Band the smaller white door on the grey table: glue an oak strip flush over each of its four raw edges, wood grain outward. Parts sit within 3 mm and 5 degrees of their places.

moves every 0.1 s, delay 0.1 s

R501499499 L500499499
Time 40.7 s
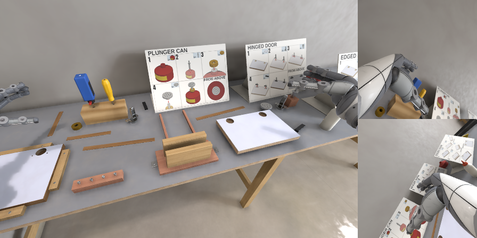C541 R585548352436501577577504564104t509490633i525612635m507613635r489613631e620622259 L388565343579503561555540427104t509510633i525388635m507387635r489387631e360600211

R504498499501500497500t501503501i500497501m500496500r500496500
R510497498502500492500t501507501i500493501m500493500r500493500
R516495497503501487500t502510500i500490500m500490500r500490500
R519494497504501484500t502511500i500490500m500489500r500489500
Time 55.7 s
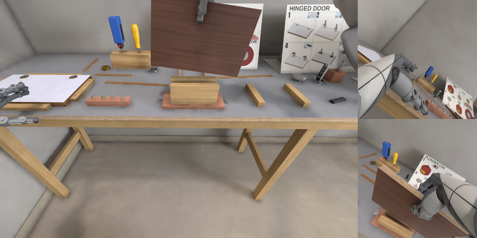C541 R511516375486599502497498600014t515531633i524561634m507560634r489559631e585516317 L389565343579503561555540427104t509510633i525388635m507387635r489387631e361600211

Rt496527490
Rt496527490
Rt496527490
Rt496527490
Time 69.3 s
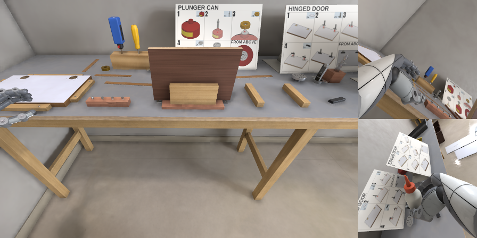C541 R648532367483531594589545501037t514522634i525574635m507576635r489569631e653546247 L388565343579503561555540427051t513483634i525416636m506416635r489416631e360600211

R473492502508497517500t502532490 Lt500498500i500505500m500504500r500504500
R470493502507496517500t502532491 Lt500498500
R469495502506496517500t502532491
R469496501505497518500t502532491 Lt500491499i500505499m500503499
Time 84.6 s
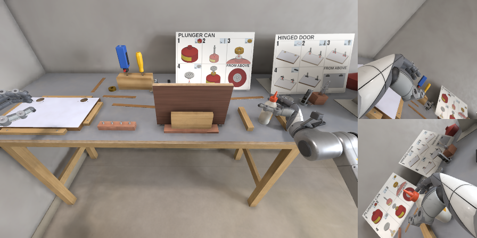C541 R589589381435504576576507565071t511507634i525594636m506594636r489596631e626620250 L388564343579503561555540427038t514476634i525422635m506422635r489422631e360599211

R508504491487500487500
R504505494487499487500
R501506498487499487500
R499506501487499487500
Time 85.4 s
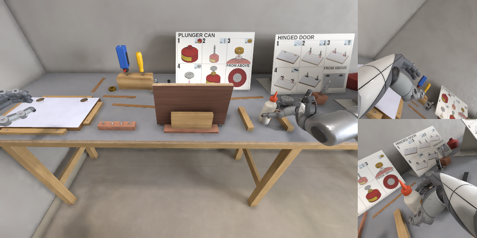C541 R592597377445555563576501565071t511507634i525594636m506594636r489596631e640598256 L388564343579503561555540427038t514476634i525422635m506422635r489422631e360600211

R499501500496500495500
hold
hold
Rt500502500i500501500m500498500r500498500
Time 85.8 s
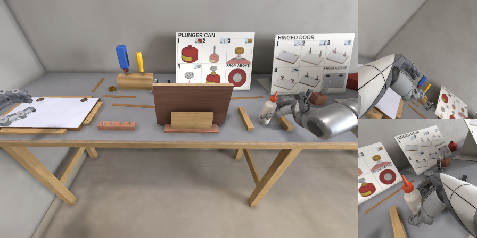C541 R591599378450563559576500565071t511507634i525594636m506594636r489596631e640595260 L388564343579503561555540427038t514476634i525422635m506422635r489422631e360599211

Rt501505500i500498499m500495499r500495500
Rr500495500
Rt501505500i500497500m500495500r500495500
Rt501505500i500495500m500496500r500495500
Ri500494500m500496500r500495500
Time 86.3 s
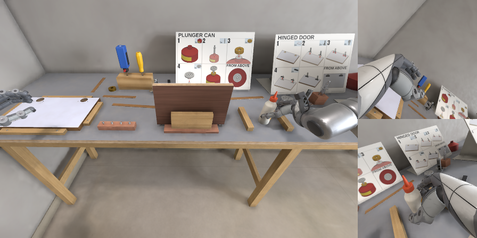C541 R591599378450563559576500565062t512513634i525592635m506589635r489590631e640595260 L388564343579503561555540427038t514476634i525422635m506422635r489422631e360599211

Rt501504500m500495500r500495500
Rt501504500i500495500m500496500r500495500
Ri500495500m500496500r500495500
Rt501503500i500495500m500496500r500495500
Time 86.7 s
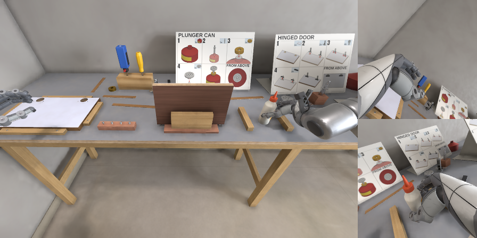C541 R591599378450563559576500565050t513518634i525585635m506583635r489584631e640595260 L388564343579503561555540427038t514476634i525422635m506422635r489422631e360599211

Rt501504500i500495500m500496500r500495500
Ri500495500m500496500r500495500
Rt501504500i500496500m500496500r500495500
Ri500496500m500496500r500495500
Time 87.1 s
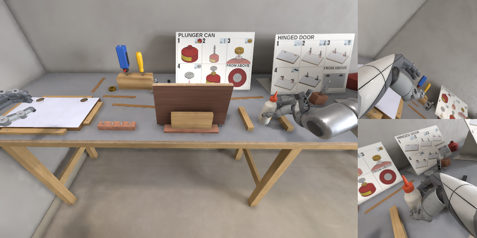C541 R591599378450563559576500565042t514521634i525579635m506579635r489577631e640595260 L388564343579503561555540427038t514476634i525422635m506422635r489422631e360599211

Rt500499500i500495500m500501500r500495500
Rt500506499i500497499m500499499r500498500
Rt501519496i499492498m500496498
Rt503530492i499486496m500492498
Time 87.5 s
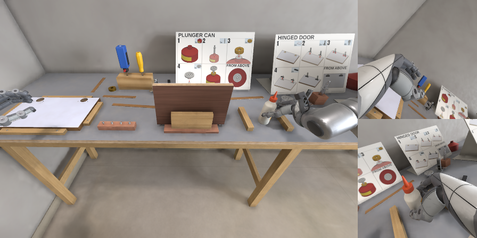C541 R591599378450563559576500565041t514521634i525576635m506578635r489572631e640595260 L388564343579503561555540427038t514476634i525422635m506422635r489422631e360599211

R500497499t503531491i498484496m500491498
R500489499t503530492i498482496m500490498r500499500
R500479499t502529491m500489497e501493506
R500470498t502529491i498481495e502489509
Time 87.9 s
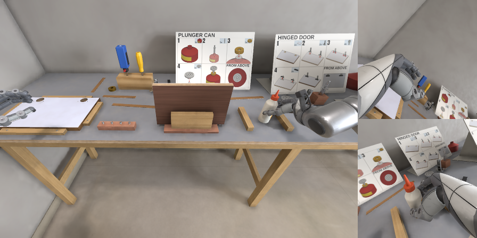C541 R591596378450563559576500565037t514525634i525577635m506578635r489573631e640594261 L388564343579503561555540427038t514476634i525422635m506422635r489422631e360599211

R501466499t502529491e503485511
R501469499t502529491
R500476499t502529491
R500487499t502529491
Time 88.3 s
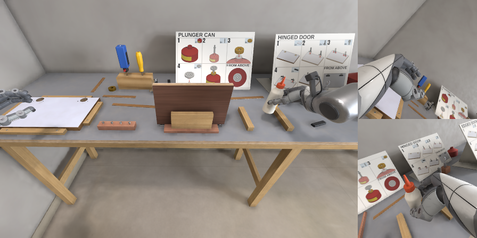C541 R592584377450563559576500565037t514525634i525577635m506578635r489572631e642588264 L388564343579503561555540427038t514476634i525422635m506422635r489422631e360599211

Rt502529491
Rt502529491
R500498499t502529491
R500497499500500502500t502529491
R500491500501500507500t502529491
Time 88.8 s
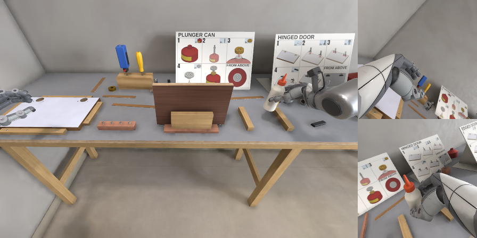C541 R591581377450563559576500565037t514525634i525577635m506578635r489572631e642586266 L388564343579503561555540427038t514476634i525422635m506422635r489422631e360599211

R500484502501501512500t502529491
R500480502501502516500t502529491
R500479502501502518500t502529491
R499481502500501519500t502529491
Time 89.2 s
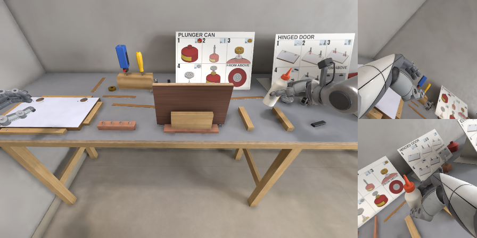C541 R591575379441554560576512564037t514525634i525577635m506578635r489572631e641587267 L388564343579503561555540427038t514476634i525422635m506422635r489422631e360599211

R499484502499501519500t502529491e492510507
R499486501498501519500t501529491
R498488500498501519500t501529491
R498489500498501519500t501529491
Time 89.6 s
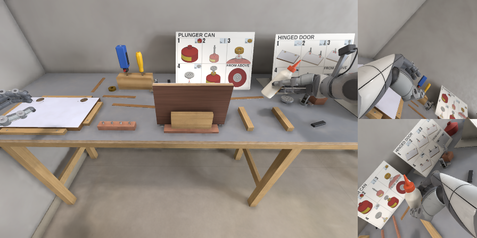C541 R590567380429536561570535562037t514525634i525577635m506578635r489572631e638591269 L388564343579503561555540427038t514476634i525422635m506422635r489422631e360599211

R498489500497501518500t501529491
R497489500496501518500t501529491i499482495
R497488500496501518500t501529491
R497489500496501518500t501529491e490508509
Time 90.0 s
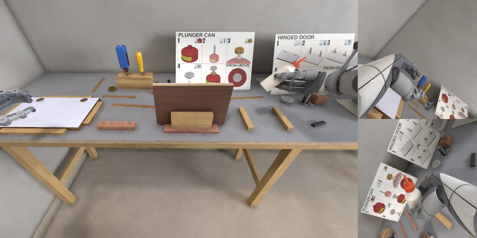C541 R588562380423517561558557558037t514525634i525577635m506578635r489572631e635594272 L388564343579503561555540427038t514476634i525422635m506422635r489422631e360599211

R497489499495501518500t501529491e490507510
R496489499494501518500t501529491
R496488500493501517500t501529491
R495488499492500517500t501529491
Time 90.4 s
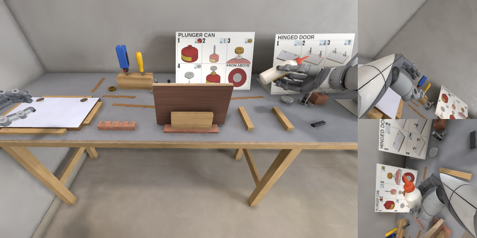C541 R587557380421501562541575552037t514525634i526577635m506578635r489572631e632596275 L388564343579503561555540427038t514476634i525422635m506422635r489422631e360599211

R495488499492500517500t501528491
R495489499492500517500t501528491
R495488499491500517500t501528491
R495489498490500516500t501528492
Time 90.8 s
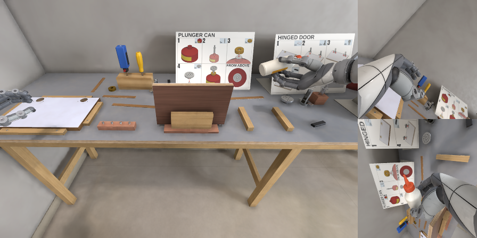C541 R585551381423488563519589541037t514525634i526577635m506578635r489572631e629596280 L388564343579503561555540427038t514476634i525422635m506422635r489422631e360599211

R495489498490500515500t501528492e492499512
R495489498490500515500t501528492
R495489499489499515500t501528492
R495489499489499515500t501528492
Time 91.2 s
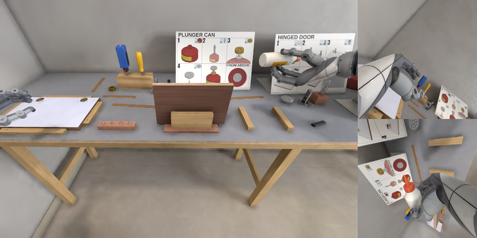C541 R583547380427481565500596528037t514525634i526577635m506578635r489572631e626595284 L388564343579503561555540427038t514476634i525422635m506422635r489422631e360599211

R495490498488500514500t501528491
R496490498487499513500t501529491
R496490498487499513500t501529491
R495490498487499513500t501528492
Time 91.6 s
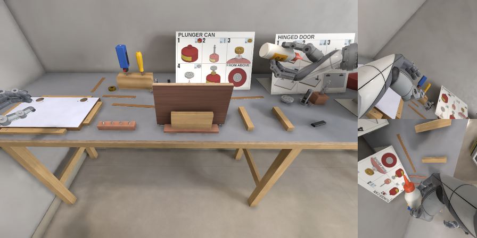C541 R581542380431477569478597510037t514525634i526577635m506578635r489572631e624592289 L388564343579503561555540427038t514476634i525422635m506422635r489422631e360599211

R495490498487499513500t501528492
R496491498487499513500t501528492
R496491498487499512500t501528492e491496511
R497493498490499510500t501528492e492497509
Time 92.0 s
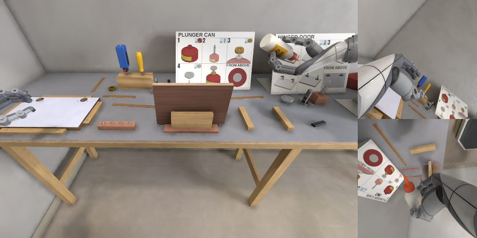C541 R579538380435478573457589488037t514525634i526577635m507578635r489572631e622589293 L388564343579503561555540427038t514476634i525422635m506422635r489422631e360599210

R497494499493499507500t501528492
R499496499496500504500t501528492
Rt501528492
Rt501528492
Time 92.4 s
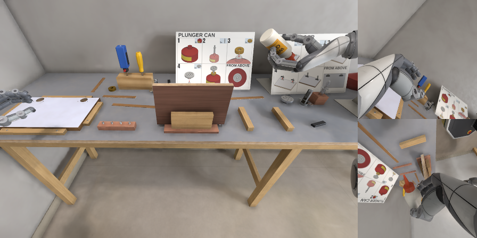C541 R577537380437480575447582476037t514525634i526577635m507578635r489572631e620588295 L388564343579503561555540427038t514476634i525422635m506422635r489422631e360599210

Rt501528492
Rt502528492
Rt502528492 L502498501
Rt502528492 L507497506500502499500
Rt502528492 L515495513499504498500
Rt502528492 L523494520498506498500
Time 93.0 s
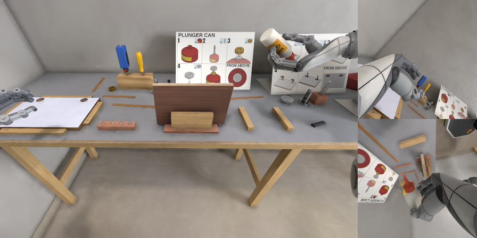C541 R577536380437480575447582477037t514525634i526577635m507578635r489572631e620588295 L389564344579502561555540427038t514476634i525422635m506422635r489422631e360600212

Rt502528492 L531492525498508498500
Rt502528492 L539490528497509499500
Rt502528492i497482495 L546489529495510500500
R501499498t502528492 L552489528494512502500e488480553
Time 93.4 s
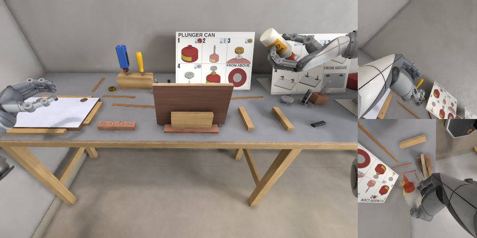C541 R577536380437480575447582477037t514525634i526577635m507578635r489572631e620588295 L403561355586501550547535419038t514476634i525422635m506422635r489422631e355598228

Rt502528492 L556489526493513505500e489474555
Rt502528492 L559491522491513508500e491467556
Rt502528492 L556493517490511511500e493459553
Rt502528492 L552496510490510513500e495454547
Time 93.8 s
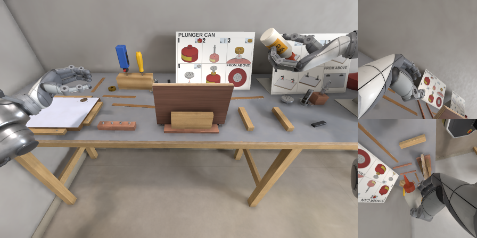C541 R577536380437480575447582477037t514525634i525577635m506578635r489572631e620588295 L428557366594511532528528408038t514476634i525422635m506422635r489422631e351587251

Rt502528492 L545499504490509515500e497452539
Rt501528492 L536501500490508517500e499450532
Rt501528492 L526502497490507517500e501446526
Rt501528492 L517504494491505517500
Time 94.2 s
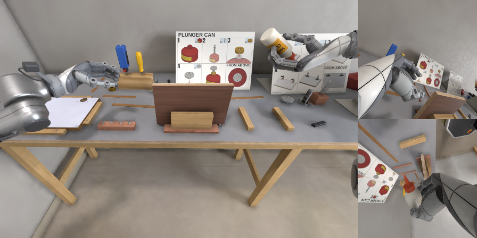C541 R577537380437480575447582477037t514525634i525577635m506578635r489572631e620588295 L448558369593534515509517402038t514476634i525422635m506422635r489422631e349568269

Rt501528492 L509504492492503516500
Rt501528492 L503502490493502514500e503460505
Rt501528492 L499502490494502512500e503466502
Rt501528491m500489496 L497501492496501510500e503475501
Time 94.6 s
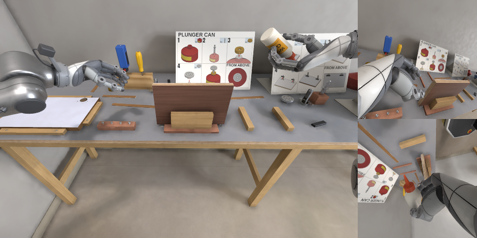C541 R577536380437480575447582477037t514525634i525577635m506578635r489572631e620588295 L452561366584555504501506400038t514476634i525422635m506422635r489422631e350547273

Rt501528491 L496500493497500507500e502484500
Rt501528492 L497500495498500504500e502491501
Rt501528492 L498500497499500502500e501498502
Rt501528492
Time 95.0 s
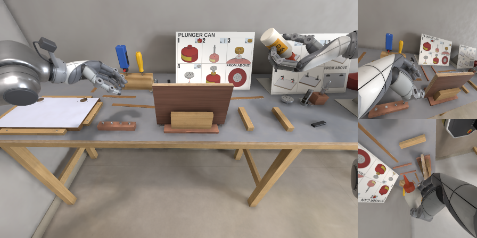C541 R577536380437480575447582477037t514525634i525577635m506578635r489572631e620588295 L450563363577564500500500400038t514476634i525422635m506422635r489422631e351538272

Rt501528492
Rt501528492
Rt501528492
Rt501528492 L507502500t500499500i500501500m500501500r500501500
Rt501528492 L518510504
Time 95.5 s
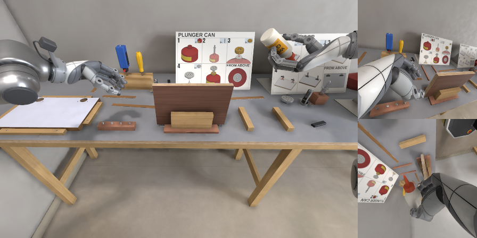C541 R577537380437480575447582477037t514525634i525577635m506578635r489572631e620588295 L450563363577564500500500400038t514476634i525422635m506422635r489422631e351538272

Rt501528492 L528517509
Rt501528492 L535522512500501500500
Rt501528492 L539524514
Rt501528492 L540524514
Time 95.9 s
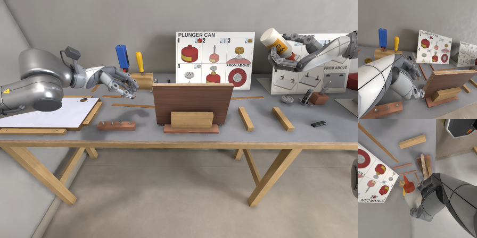C541 R577537380437480575447582477037t514524634i525577635m506578635r489572631e620588295 L461570367577564499499500400036t514476634i525423635m506423635r489422631e354554285

Rt501528492 L539523511501500499500
Rt501528492 L535522506502500497500
Rt501528492 L530519502503500496500
Rt501528492 L525516500503500495500
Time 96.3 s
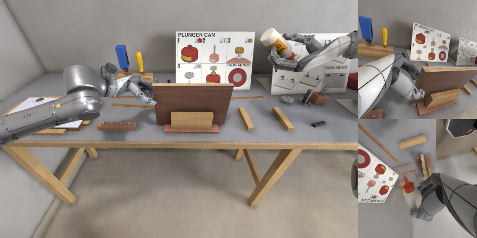C541 R577537379437480575447582477037t514524634i525577635m506578635r489572631e620588294 L478580372578563499498501400036t514475634i525423635m506423635r489423631e366574300

Rt501528492 L517511499
Rt501528492 L507505499501500498500
Rt501528492
Rt500528492
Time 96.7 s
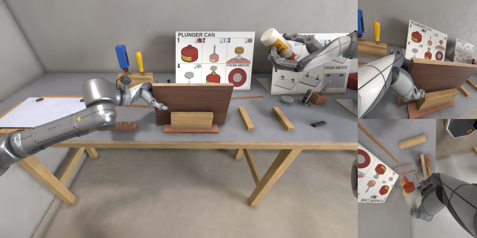C541 R577537379437480575447582477037t514524634i525577635m506578635r489572631e620588294 L486585373581559501498504400036t514475634i525423635m506423635r489423631e372584303

Rt500528492
Rt500528492
Rt500528492 Lt500497500i500502500m500501500r500502500
Rt500528492m500489497 Lt501494500i500505500m500505500r500505500
Rt500528492 Li500505500
Rt500528492 Lt501495500i500505500m500505500r500505500
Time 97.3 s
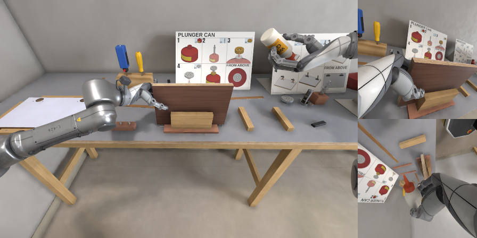C541 R577537379437480575447582477037t514524634i525577635m506578635r489572631e620588294 L486585373581559501498504400032t515473634i525425636m506425635r489424631e372585302

Rt500528492 Lt501495500i500505500m500505500r500505500
Rt500528492 Li500505500m500505500r500505500
Rt500528491i499482495 Lt500500499i500505500m500505500r500505500
Rt500528491 Lt500501500i500506500m500505500r500505500
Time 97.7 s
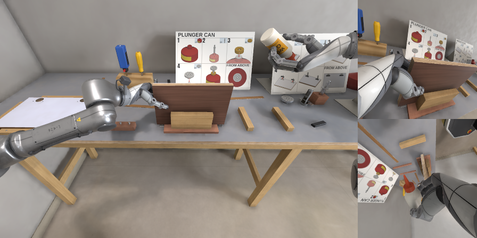C541 R577537379437480575447582477037t514524634i525577635m507578635r489572631e620588294 L486585373581559501498504400021t515468635i525431636m506430635r489430631e372585302

Rt500528491 Li500506500m500505500r500505500
Rt500528491 Li500506500m500505500r500505500
Rt500528492 Li500500499m500505500r500505500
Rt500528492 Lt501497499i500501499m500501500r500505500
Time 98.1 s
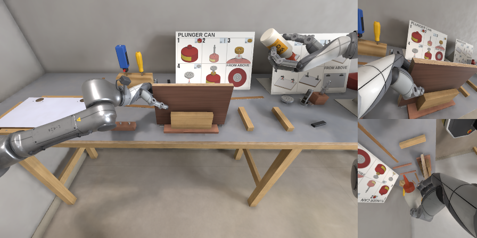C541 R577537379437480575447582477037t514525634i526577635m507578635r489572631e620588294 L486585373581559501498504400017t515470635i525437636m506437635r489437631e372585302

Rt500528492 Lt502486496i499507497m500502498r500505500
Rt500528491 Lt503475492i498514496m500504497r500504499
Rt500528491 L500497499500500501500t504468489i497517494m500508496r500506497
Rt500528492 L500485499500500503500t503470489r500507497
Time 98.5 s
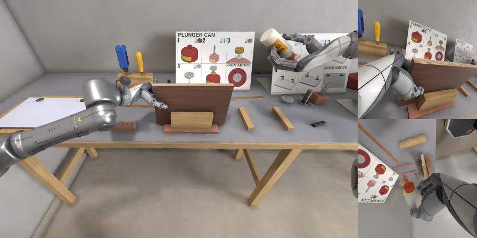C541 R577537379437480575447582477037t514525634i526577635m507578635r489572631e620588294 L486585373581559501498504400014t515468634i525438636m506438635r489439632e372585302

Rt500528492 L501471499500500506500t503470489i497517493
Rt500528492 L501459499500500508500t503470489r500506498e502456519
Rt501528492 L501451499500500510500t503470489m499506497
Rt501528492 L503446499501500512500t503470489
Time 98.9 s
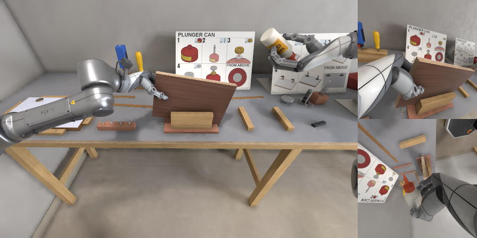C541 R577537379437480575447582477037t514525634i526577635m507578635r489572631e620588294 L486573373574567501498503400013t515468634i525438636m507439635r489440632e372573307

Rt501528492 L507447499501500513500t503470489
Rt501528492 L514451499500500514500t503470489
Rt501528492 L521454499500500515500t503470489m500505498
Rt501528492 L526457498500500516500t503470489
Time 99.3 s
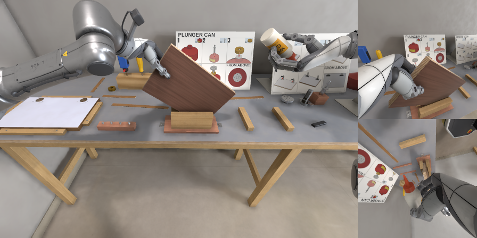C541 R577536379437480575447582477037t514525634i526577635m507578635r489572631e620588294 L489554373561579501497503400013t515469635i525439636m506439634r489441632e380552318

Rt501528492i497482495 L529461498501500517500t503469488
Rt501528492 L529471498501500517500t503469488
Rt501528492 L529482498500500516500t503469488
Rt501528492 L529490498500500515500t503470489
